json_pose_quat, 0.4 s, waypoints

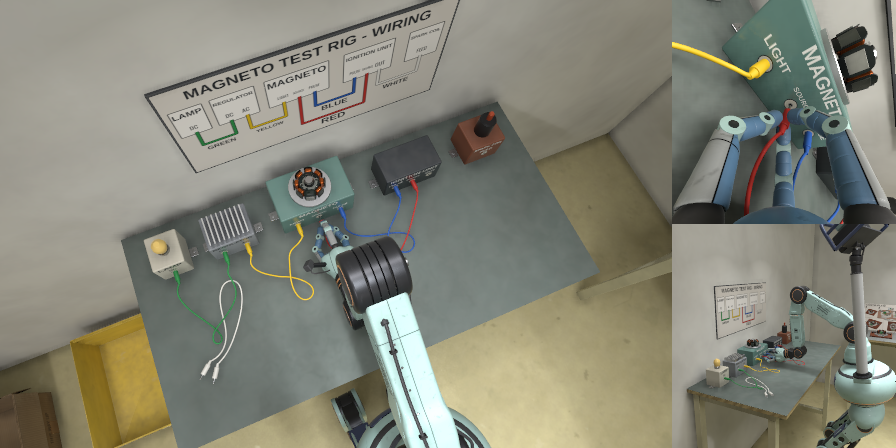R 533 -5 860, 96 0 -30, 14 -87 48, 7, tips 0 -10 145, 11 6 146, -10 5 145. Base. Camera 179 115 2003, 29 -13 -95, -38 -93 1
{"arm": {"position": [0.533, -0.005, 0.860], "rotation": [0.155, 0.778, 0.207, 0.573], "gripper": 0.007, "thumb": [0.000, -0.010, 0.145], "index": [0.011, 0.006, 0.146], "middle": [-0.010, 0.005, 0.145]}, "base": [0.000, 0.000, 0.000]}

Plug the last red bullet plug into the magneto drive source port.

{"arm": {"position": [0.542, -0.005, 0.860], "gripper": 0.000, "thumb": [0.000, 0.003, 0.138], "index": [-0.007, -0.005, 0.133], "middle": [0.006, -0.005, 0.134]}}
